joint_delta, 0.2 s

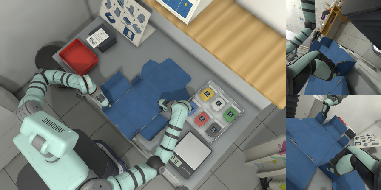R joints 63 26 -18 66 113 -116 -20, 578 -111 62, -5 0 -100, -2 100 0, 0, tips 13 31 104, 18 40 105, 2 41 103. L joints 36 50 -28 133 95 -90 -1, 383 113 60, 22 0 -98, -1 100 0, 0, tips 13 -32 104, 18 -41 105, 5 -42 103. Torso joints 208. Base. Camera 257 -369 1511, 19 25 -95, 73 -68 -3

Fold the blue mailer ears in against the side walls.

R444507512611430551484501t504530484i497479488m502494497 L547500477430585490506500t504472485i497523487m499506496 B500500500
